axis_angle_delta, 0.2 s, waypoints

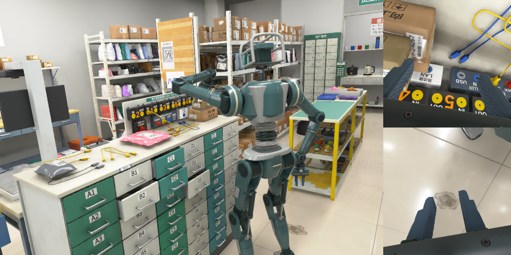R 93 -379 583, -1 -1 -100, 44 90 -1, 34. L 470 197 1220, 40 24 -88, -49 87 1, 90. Base. Camera -1337 1037 1515, 89 -38 -24, -40 -91 -6

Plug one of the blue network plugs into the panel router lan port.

right position: 0.0 0.0 0.0
left position: 0.0 0.1 0.0
base: 1.6 -3.1 -1.8
